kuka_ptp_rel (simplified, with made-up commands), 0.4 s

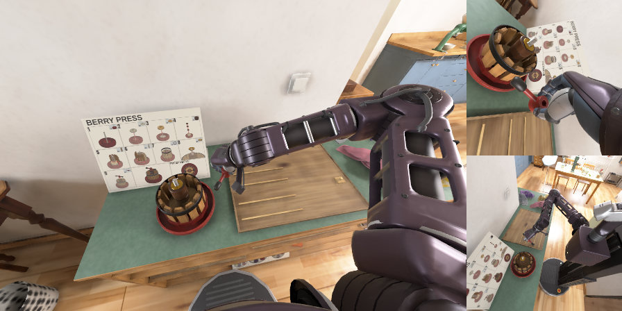R joints 105 43 -108 136 54 -60 48, 423 -49 996, 21 -17 -96, 62 78 0, 20, tips 13 23 104, 20 54 105, 5 55 105, -8 35 47, -18 35 42. Torso joints 663. Base. Camera 129 -17 1383, 67 -13 -74, -19 -98 0

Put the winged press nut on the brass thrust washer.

PTP_REL {A1 1.77, A2 -15.80, A3 4.48, A4 -10.26, A5 9.43, A6 5.86, A7 -8.27}
GRIP(5.0)
SET_torso({t1 1.3})
